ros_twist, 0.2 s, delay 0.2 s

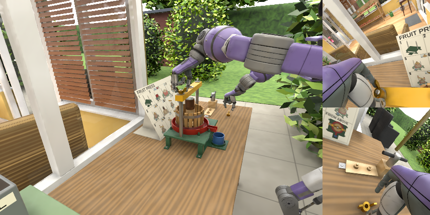R 377 -491 61, 0 0 -100, 66 -75 0, 27, tips 15 17 124, 15 76 126, 7 43 74, -10 40 66. L 638 -48 308, 0 0 -100, -95 -30 0, 17, tips 16 -25 125, 15 -70 125, 7 -44 74, -10 -40 66. Base. Camera 533 717 529, 23 -90 -37, -97 -24 -4

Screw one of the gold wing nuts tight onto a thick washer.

right_twist: {linear: {x: 0.000, y: 0.000, z: 0.000}, angular: {x: 0.00, y: 0.00, z: 0.00}}
right_gripper: {position: 0.027}
right_thumb: {thumb_x: 0.000, thumb_y: 0.000, thumb_z: 0.000}
right_index: {index_x: 0.000, index_y: 0.000, index_z: 0.000}
right_middle: {middle_x: 0.000, middle_y: 0.000, middle_z: 0.000}
right_ring: {ring_x: 0.000, ring_y: 0.000, ring_z: 0.000}
left_twist: {linear: {x: -0.002, y: 0.001, z: 0.000}, angular: {x: -0.02, y: 0.02, z: -1.58}}
left_gripper: {position: 0.015}
left_thumb: {thumb_x: -0.002, thumb_y: 0.005, thumb_z: 0.002}
left_index: {index_x: 0.002, index_y: 0.006, index_z: 0.001}
left_middle: {middle_x: 0.000, middle_y: 0.000, middle_z: 0.000}
left_ring: {ring_x: 0.000, ring_y: 0.000, ring_z: 0.000}
cmd_vel: {linear: {x: 0.000, y: 0.000}, angular: {z: 0.00}}
